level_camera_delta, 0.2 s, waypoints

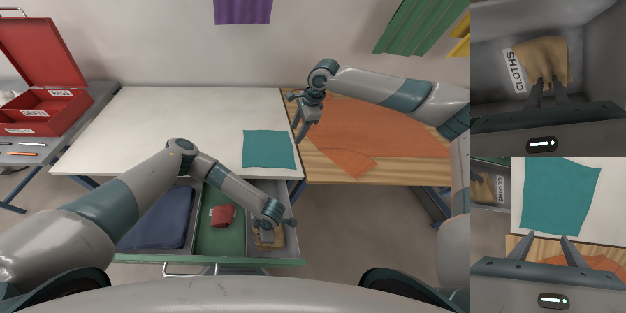R 261 481 506, 0 100 9, 0 -9 100, 70. L 113 761 174, 0 100 0, -2 0 -100, 25. Base. Head 0 51. Camera 794, 0 78 62, 100 0 0

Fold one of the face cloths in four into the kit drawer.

R500500500500499499500 L500500500500499500510 B500500500 E500499
